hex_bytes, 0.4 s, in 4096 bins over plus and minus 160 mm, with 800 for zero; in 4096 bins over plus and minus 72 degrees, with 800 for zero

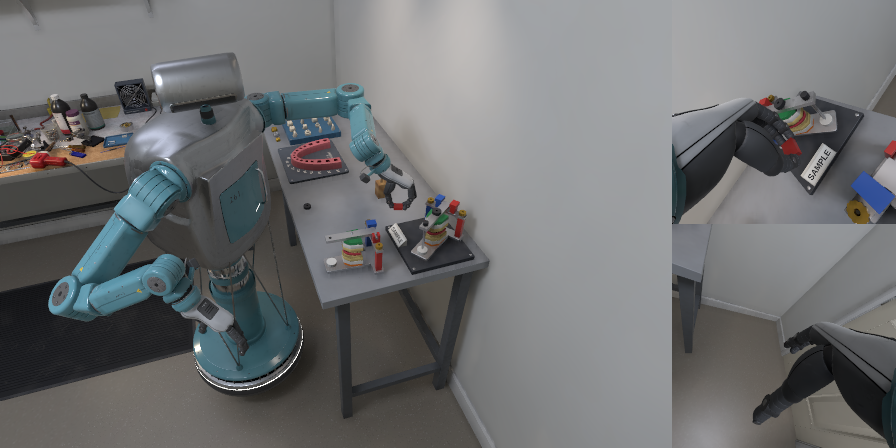R -302 851 593, -8 100 4, 92 9 -39, 96, tips 15 -12 123, 21 106 124, 4 106 125. L 163 801 1028, 0 100 0, -100 0 5, 23, tips 15 -27 124, 24 -64 125, 6 -64 125. Base. Camera 963, -2 65 76, 100 4 0

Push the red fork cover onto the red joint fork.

800800800800800800000800800800800800800800800800BD6AC08297FE8036C4EA9800800800800800800800800800800800800
